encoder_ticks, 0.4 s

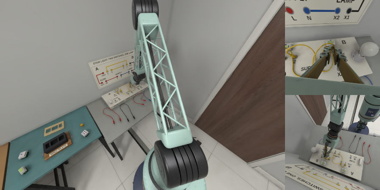R joints 28 52 114 -17 -29 6, 871 -392 899, 66 -19 -73, -28 -96 0, 11. Torso joints 197. Base. Camera 43 156 1631, 55 -47 -69, -65 -76 0
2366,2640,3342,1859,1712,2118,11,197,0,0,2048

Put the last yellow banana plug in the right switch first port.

2367,2640,3340,1853,1717,2125,0,197,0,0,2048
